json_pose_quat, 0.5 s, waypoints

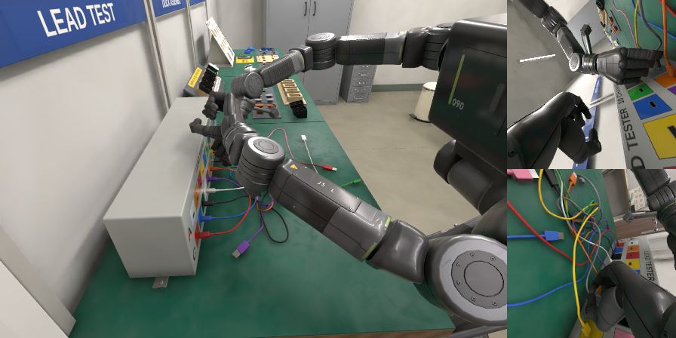R 643 -115 27, 51 -2 -86, -9 99 -8, 0, tips 16 38 106, 20 49 108, 7 45 62, -10 43 56, -22 42 51. L 676 -32 206, 89 -45 2, 45 87 -22, 10, tips 17 -29 106, 17 -65 108, 6 -43 75, -10 -40 66, -21 -39 60. Base. Camera 569 512 431, -2 -83 -56, -100 4 -2
{"right": {"position": [0.643, -0.115, 0.027], "rotation": [0.264, -0.051, 0.963, -0.026], "gripper": 0.000, "thumb": [0.016, 0.038, 0.106], "index": [0.020, 0.049, 0.108], "middle": [0.007, 0.045, 0.062], "ring": [-0.010, 0.043, 0.056], "little": [-0.022, 0.042, 0.051]}, "left": {"position": [0.676, -0.032, 0.206], "rotation": [0.672, 0.086, 0.694, -0.243], "gripper": 0.010, "thumb": [0.017, -0.029, 0.106], "index": [0.017, -0.065, 0.108], "middle": [0.006, -0.043, 0.075], "ring": [-0.010, -0.040, 0.066], "little": [-0.021, -0.039, 0.060]}, "base": [0.000, 0.000, 0.000]}

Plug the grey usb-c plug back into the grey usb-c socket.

{"right": {"position": [0.652, -0.117, 0.031], "rotation": [0.298, -0.018, 0.954, 0.001], "thumb": [0.023, 0.066, 0.082], "index": [0.027, 0.023, 0.080], "middle": [0.007, 0.045, 0.063], "ring": [-0.011, 0.043, 0.057], "little": [-0.021, 0.042, 0.051]}}
